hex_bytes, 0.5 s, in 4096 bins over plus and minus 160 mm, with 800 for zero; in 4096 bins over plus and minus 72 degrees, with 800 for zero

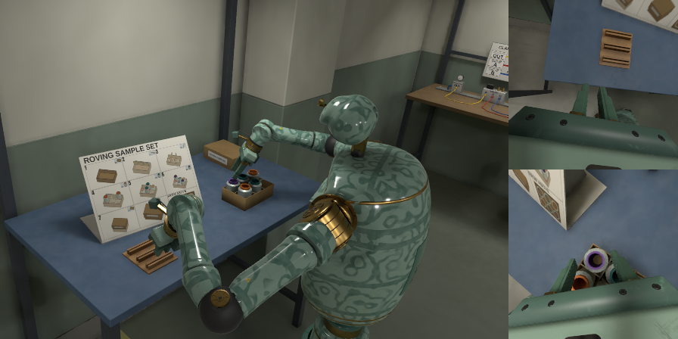R -7 806 1617, -48 87 -6, -11 0 99, 62. L -189 769 1022, -34 87 36, 72 0 70, 18. Base. Camera 937, 4 44 90, 100 -9 0

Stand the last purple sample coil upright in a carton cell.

81D8027CD8008008006EF800800800800800800D658057EF800
